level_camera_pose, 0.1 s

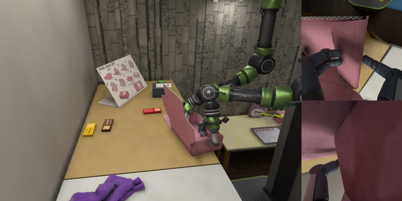R 118 622 967, -56 62 -55, 57 -20 -80, 0, tips 0 -8 128, 12 6 130, -12 7 129. L 236 589 776, -9 98 20, 23 21 -95, 41, tips 0 30 129, 12 -28 126, -12 -27 127. Base. Camera 643, -2 43 90, 100 4 0
R530656492444562445557480420000t500500500i500500500m500500500 L559647444491598520523521405041t500500500i500500500m500500500 B500500500

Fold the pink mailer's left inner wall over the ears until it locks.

R530657492446564445557479420000t500510493i500492495m500492496 L559647444491598520523521405040t500499500i500501500
